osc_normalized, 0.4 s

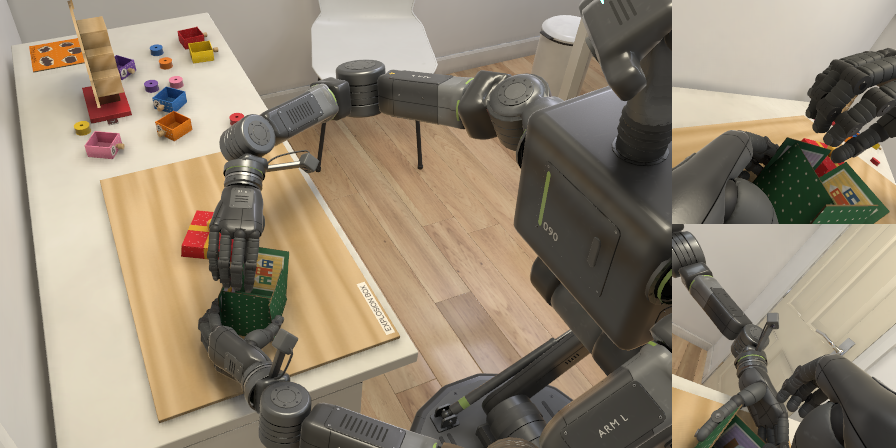R 535 -185 930, 24 41 -88, 28 84 47, 42, tips 15 16 123, 20 74 125, 4 72 125, -13 72 122, -28 75 109. L 542 -178 850, -47 -82 -34, -84 53 -11, 85, tips 14 3 125, 21 -98 125, 4 -96 125, -13 -95 121, -27 -93 107. Base. Camera 656 468 1664, -28 -67 -69, -93 37 1

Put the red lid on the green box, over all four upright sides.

[0.008, -0.403, 0.061, -0.190, 0.132, -0.080, 0.08, 0.000, 0.017, 0.004, 0.000, 0.000, 0.000, 0.000, 0.000, 0.000, 0.000, 0.009, 0.003, 0.002, 0.006, 0.001, 0.000, 0.000, 0.000, 0.000, 0.000, 0.000, -0.46, -0.009, -0.004, -0.005, 0.000, 0.000, 0.000, 0.000, 0.000, 0.000, 0.000, 0.000, 0.000, 0.000, 0.000, 0.000, 0.000, 0.000, 0.000]
